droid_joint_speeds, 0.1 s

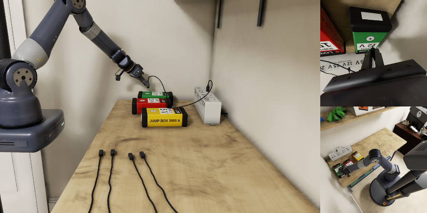R joints -53 47 79 -60 22 77, 504 468 952, 64 31 -71, -45 89 -1, 12. Torso joints 511. Base. Camera 560 -882 1223, 2 96 -28, 100 -1 2

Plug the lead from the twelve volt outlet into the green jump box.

[0.00, 0.09, 0.02, -0.25, -0.05, 0.27, 1.00, 0.000, 0.000, 0.000, 0.00]
